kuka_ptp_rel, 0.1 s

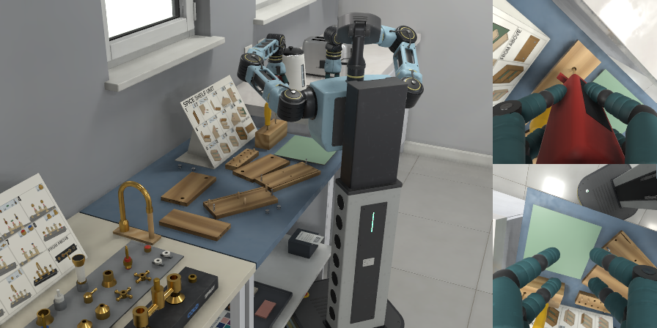R joints 122 25 -82 116 -55 95 121, 289 -23 1120, 0 0 -100, -90 43 0, 29, tips 19 -23 131, 19 23 131, -19 23 131, -19 -23 131. L joints 107 21 -98 65 -73 95 -50, 561 115 1044, -3 -2 -100, -6 -100 2, 15, tips 21 16 129, 19 -15 129, -19 -15 129, -19 19 131. Torso joints 670. Base. Camera -1762 974 1869, 86 -27 -43, -30 -95 0

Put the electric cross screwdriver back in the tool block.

R: GRIP(29.9)
L: GRIP(0.3)
